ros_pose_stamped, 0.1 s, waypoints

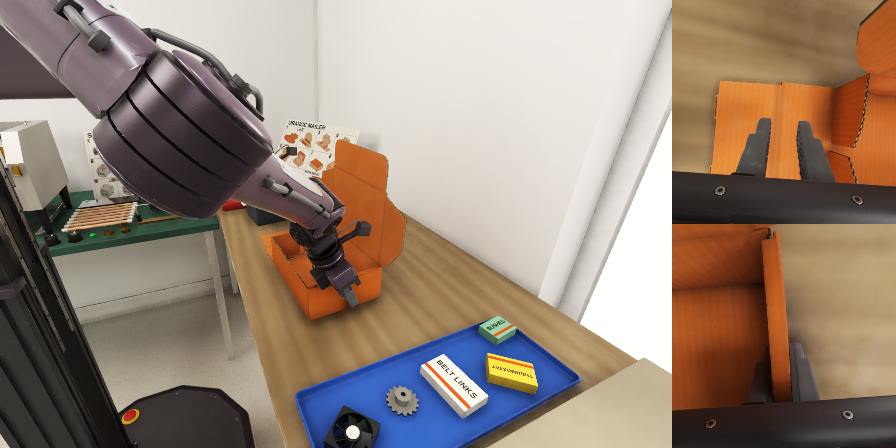R 489 -158 25, 40 2 -92, 5 -100 0, 9. L 479 184 99, 46 -13 -88, 3 -99 16, 23. Base. Camera 232 -653 465, 37 82 -43, 91 -41 1
right_pose: {position: {x: 0.4892, y: -0.1584, z: 0.0254}, orientation: {x: -0.979, y: -0.026, z: -0.204, w: 0.003}}
right_gripper: {position: 0.0091}
left_pose: {position: {x: 0.4786, y: 0.1845, z: 0.0991}, orientation: {x: 0.968, y: 0.035, z: 0.237, w: 0.074}}
left_gripper: {position: 0.0225}
base: {forward: 0.0000, left: 0.0000, turn_left: 0.000}

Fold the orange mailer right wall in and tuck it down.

right_pose: {position: {x: 0.5415, y: -0.1762, z: 0.0254}, orientation: {x: -0.979, y: -0.024, z: -0.202, w: 0.003}}
right_gripper: {position: 0.0000}
left_pose: {position: {x: 0.5213, y: 0.2311, z: 0.0991}, orientation: {x: 0.969, y: 0.043, z: 0.213, w: 0.118}}
left_gripper: {position: 0.0000}
base: {forward: -0.0002, left: 0.0000, turn_left: 0.000}
